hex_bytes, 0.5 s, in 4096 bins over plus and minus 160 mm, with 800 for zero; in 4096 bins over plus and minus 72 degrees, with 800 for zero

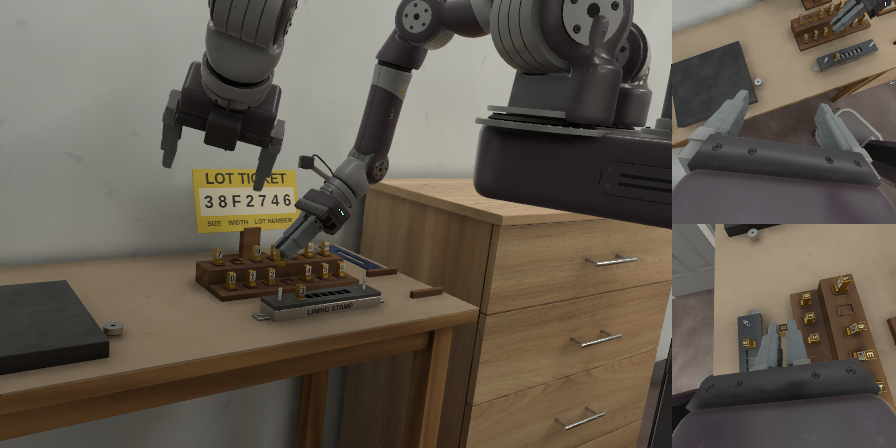R -63 273 1042, -60 69 -40, -56 -1 83, 12. L -130 91 696, -23 73 64, 97 19 14, 94. Base. Camera 1147, 2 21 98, 100 -10 0

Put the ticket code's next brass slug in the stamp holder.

6CB4BF81E800800800FFF800800800800800800000800800800
